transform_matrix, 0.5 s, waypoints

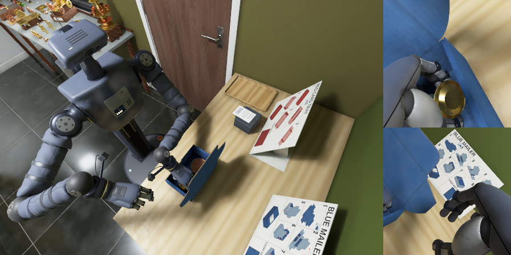R 495 -236 274, 22 12 -97, 84 47 25, 35, tips 15 22 124, 23 72 125, 6 72 125, -10 40 66, -21 39 60. L 524 -80 38, 2 0 -100, -100 -2 -2, 47, tips 15 -15 125, 24 -78 126, 6 -78 126, -10 -41 65, -21 -39 58. Base. Camera 778 -205 969, -39 37 -84, 79 60 -9
right matrix: -0.489 0.844 0.220 0.495 0.872 0.472 0.125 -0.236 0.001 0.253 -0.967 0.274; gripper: 0.035; thumb: 0.015 0.022 0.124; index: 0.023 0.072 0.125; middle: 0.006 0.072 0.125; ring: -0.010 0.040 0.066; little: -0.021 0.039 0.060
left matrix: 0.017 -1.000 0.017 0.524 -1.000 -0.017 -0.002 -0.080 0.002 -0.017 -1.000 0.038; gripper: 0.047; thumb: 0.015 -0.015 0.125; index: 0.024 -0.078 0.126; middle: 0.006 -0.078 0.126; ring: -0.010 -0.041 0.065; little: -0.021 -0.039 0.058
base: 0.000 0.000 0.000

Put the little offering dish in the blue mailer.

right matrix: -0.489 0.844 0.220 0.495 0.873 0.472 0.125 -0.236 0.002 0.253 -0.967 0.274; ring: -0.010 0.040 0.065
left matrix: 0.023 -1.000 0.012 0.524 -1.000 -0.024 -0.005 -0.080 0.005 -0.012 -1.000 0.024; gripper: 0.051; thumb: 0.015 -0.013 0.125; index: 0.024 -0.080 0.126; middle: 0.006 -0.080 0.126
base: 0.000 0.000 0.001
